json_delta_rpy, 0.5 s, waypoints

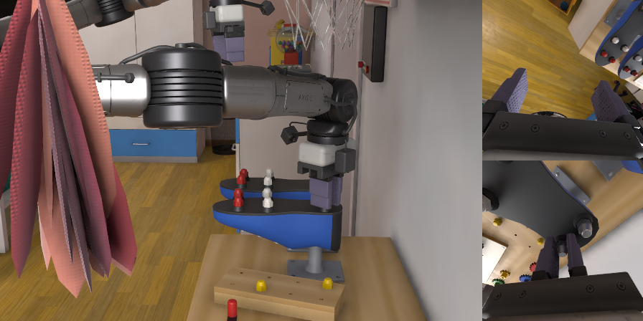R 665 -61 149, 0 0 -100, 79 61 0, 15. L 544 297 361, 5 -4 -100, 13 -99 4, 94. Camera 375 -1044 500, 14 95 -27, 99 -15 -1

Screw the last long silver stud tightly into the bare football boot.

{"right": {"rotation": {"roll": 0.0, "pitch": 0.0, "yaw": -0.5}, "grip": 0.30}, "left": {"position": {"x": 0.5, "y": 0.1, "z": 0.4}}}
